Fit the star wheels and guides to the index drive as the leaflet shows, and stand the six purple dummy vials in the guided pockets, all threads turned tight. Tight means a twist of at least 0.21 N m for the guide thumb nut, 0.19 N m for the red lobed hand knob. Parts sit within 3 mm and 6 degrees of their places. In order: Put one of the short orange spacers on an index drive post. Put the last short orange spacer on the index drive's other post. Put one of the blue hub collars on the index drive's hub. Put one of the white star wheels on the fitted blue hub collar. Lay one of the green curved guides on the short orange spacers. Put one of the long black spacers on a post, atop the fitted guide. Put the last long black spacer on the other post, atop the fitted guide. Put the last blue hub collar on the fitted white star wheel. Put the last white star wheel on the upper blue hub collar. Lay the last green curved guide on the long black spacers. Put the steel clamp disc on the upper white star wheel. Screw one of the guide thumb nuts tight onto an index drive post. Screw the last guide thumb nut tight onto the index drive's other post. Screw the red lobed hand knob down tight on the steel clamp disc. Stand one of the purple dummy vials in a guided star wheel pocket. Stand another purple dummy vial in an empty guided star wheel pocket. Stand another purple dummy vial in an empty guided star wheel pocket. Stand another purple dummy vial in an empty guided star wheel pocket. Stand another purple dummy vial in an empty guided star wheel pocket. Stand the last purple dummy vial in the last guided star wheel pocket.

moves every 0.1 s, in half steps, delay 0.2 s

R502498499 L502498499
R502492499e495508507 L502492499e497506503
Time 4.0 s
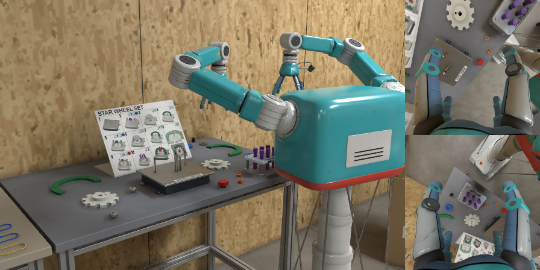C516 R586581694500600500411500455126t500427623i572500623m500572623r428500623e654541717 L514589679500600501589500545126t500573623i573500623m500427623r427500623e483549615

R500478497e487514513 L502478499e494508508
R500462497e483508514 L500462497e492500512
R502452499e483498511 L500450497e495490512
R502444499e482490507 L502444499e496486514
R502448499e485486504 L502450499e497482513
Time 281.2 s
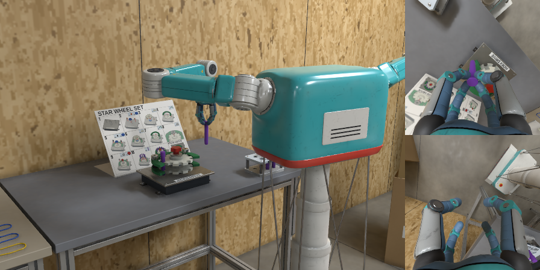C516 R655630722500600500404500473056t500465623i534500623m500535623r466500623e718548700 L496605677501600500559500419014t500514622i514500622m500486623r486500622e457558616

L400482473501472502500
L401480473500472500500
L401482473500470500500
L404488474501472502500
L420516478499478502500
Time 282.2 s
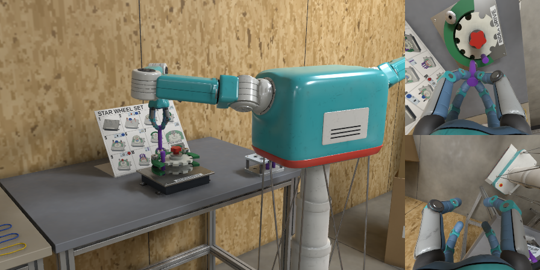C516 R655630722500600500404500473056t500465623i534500623m500535623r466500623e718548700 L456610666500600500586500449014t500514622i514500622m500486623r486500622e453557594

hold
hold
L500498500
hold
hold
hold
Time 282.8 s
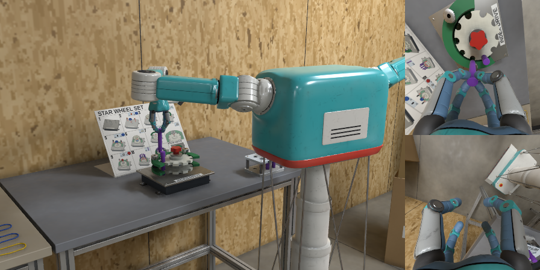C516 R655630722500600500404500473056t500465623i534500623m500535623r466500623e718548700 L456611667500600500586500449014t500514622i514500622m500486623r486500622e453558594

L501510496502498499500
L501526496503498497500
L501540496503500497500
L501548498
L501556498
L501560498
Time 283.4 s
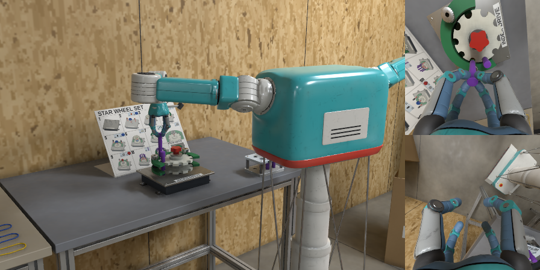C516 R655630722500600500404500473056t500465623i534500623m500535623r466500623e718548700 L456618666502600501586499449014t500514622i514500622m500486623r486500622e453561593

L501550498
L500534500t500490495i486500493m500515492r513500493
L500516500t500497498i495500498m500505498r505500498
L502504499t500501500i501500500m500499500r499500500
L501500498t500502500i502500500m500498500r498500500
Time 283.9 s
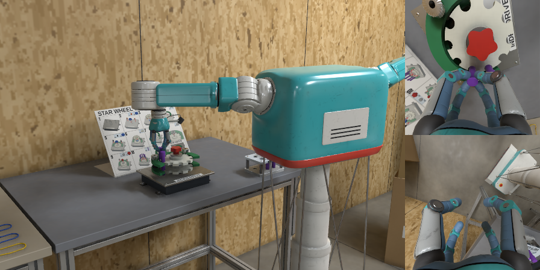C516 R655630722500600500404500473056t500465623i534500623m500535623r466500623e718548700 L456631666502600501586499449014t500514623i514500623m500486623r486500622e453566594

Lt500503500i503500500m500497500r497500500
L499498498t500503500i503500500m500497500r497500500
hold
Lt500502500i502500500m500498500
L500494500i502500500m500498500r498500500
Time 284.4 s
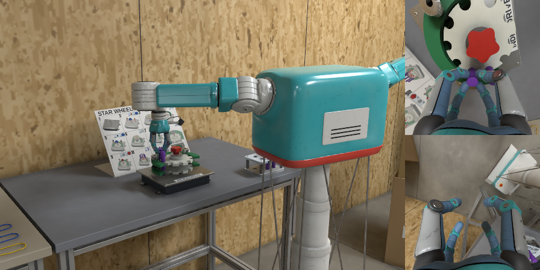C516 R655630722500600500404500473056t500465623i534500623m500535623r466500623e718548700 L456632666502600502586499449023t500518623i518500623m500482623r482500622e453566594

L499478498
L504462501500502500500t500501500
L530456511500508500500i501500500e499480511
L562460523500516500500
L586476533501522502500
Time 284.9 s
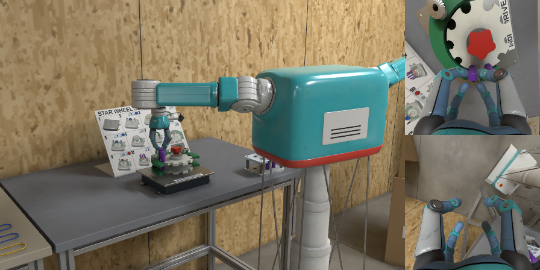C516 R655630722500600500404500473056t500465623i534500623m500535623r466500623e718548700 L458625667502600502585499447026t500520623i520500623m500480623r480500622e453563594

L597494536501526502500t500502500i502500500m500498500r498500500
L601502537500528500500
L602502539500528500500
L602502539500528500500
L602502539500528500500
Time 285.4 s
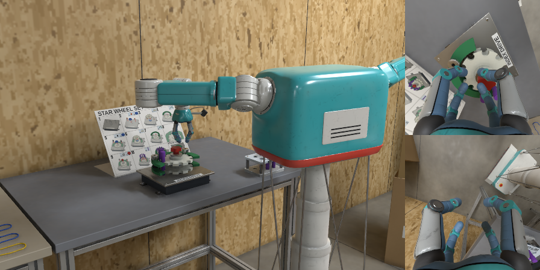C516 R655630722500600500404500473056t500465623i534500623m500535623r466500623e718548700 L484623677501600501570500428030t500522623i521500623m500479623r479500622e455567609

L602502539500526500500
L601502537500526500500
L601502537500528500500
L601502537500528500500
L601502537500528500500
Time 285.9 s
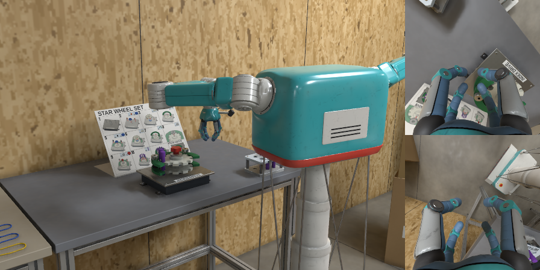C516 R655630722500600500404500473056t500465623i534500623m500535623r466500623e718548700 L514625688501600500546500411030t500522623i522500623m500478623r478500623e465572632

L602502539500528500500
L602502539500528500500
L601502537500526500500
L601500537502526499500
L601502537502528499500
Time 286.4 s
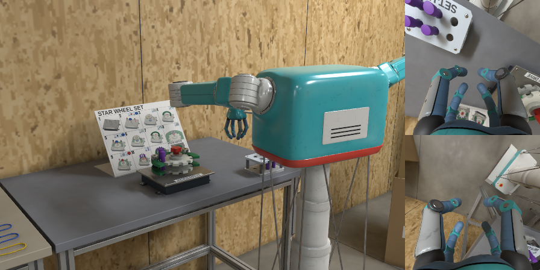C516 R655630723500600500404500473056t500465623i534500623m500535623r466500623e718548700 L539626698500600500525500403030t500522623i522500623m500478623r478500623e483574652

L596506534500526500500
L585512531500522500500
L553520519502514499500
L520526505502506499500
L504518499
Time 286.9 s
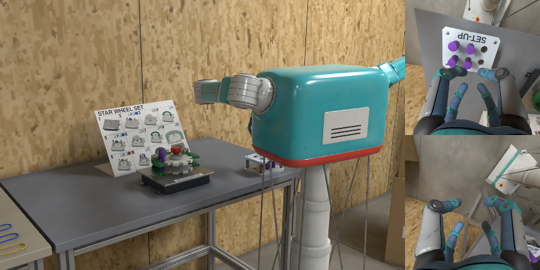C516 R655630723500600500404500473056t500465623i534500623m500535623r466500623e718548700 L562629707500600500504500400030t500522623i522500623m500478623r478500623e503574664

L499508498
hold
hold
hold
L502508499
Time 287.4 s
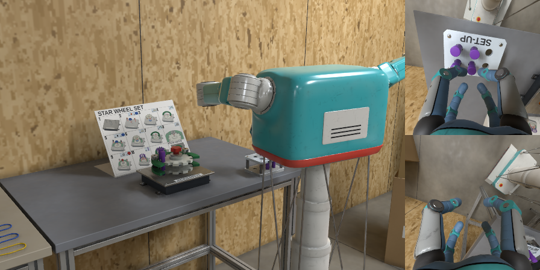C516 R655630722500600500404500473056t500465623i534500623m500535623r466500623e718548700 L562632707500600500503500400030t500522623i522500623m500478623r478500623e504576664

L504520501
L504530501
L502534499
L501530498
L501518498t500497500i496500500m500504500r503500500
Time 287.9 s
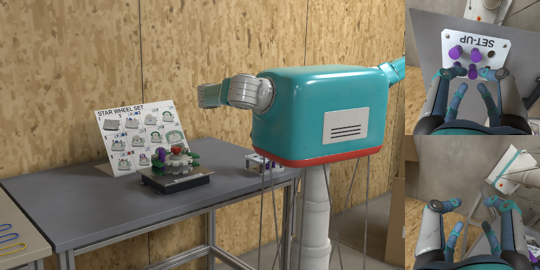C516 R655630722500600500404500473056t500465623i534500623m500535623r466500623e718548700 L562640707500600500503500400030t500522623i522500623m500478623r478500623e505579664

L502508499t500496500m500505500
Li495500500m500505500r504500500
L499500498t500496500i495500500m500505500r504500500
Lt500496500i495500500m500504500
Li497500500r504500501
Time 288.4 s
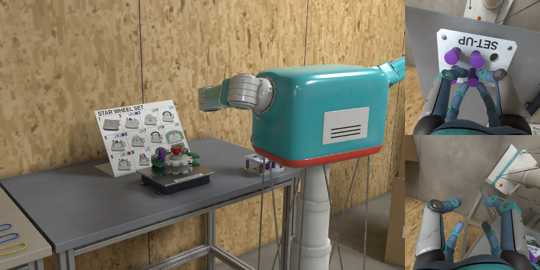C516 R655630723500600500404500473056t500465623i534500623m500535623r466500623e718548700 L563642707500600500503500400021t500517623i517500623m500483623r482500623e506581663

Lt500496499i493500497m500507497r506500498
L500494500t500487493i480500488m500521488r519500489
L500482500t500480487i471500479m500530478r529500479
L500466500t500483489i475500483m500526482r525500483
L501446498t500485490i477500485m500524484r523500485
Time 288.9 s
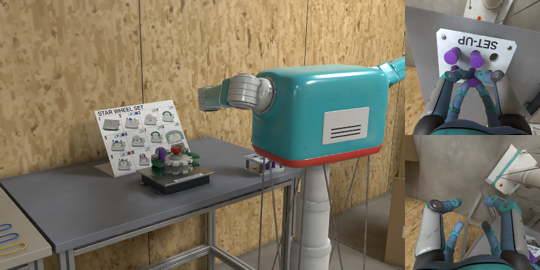C516 R655630723500600500404500473056t500465623i534500623m500535623r466500623e718548700 L562641707500600500503500400014t500514622i513500622m500487622r485500622e505580663

L501430498
L500412500t500484490i476500484m500525483r524500484
L496402499498498501500t500482489i474500482m500527481r526500482
L471416491498484501500t500481488i473500480m500529479r528500480
L441438481500468500500i472500480
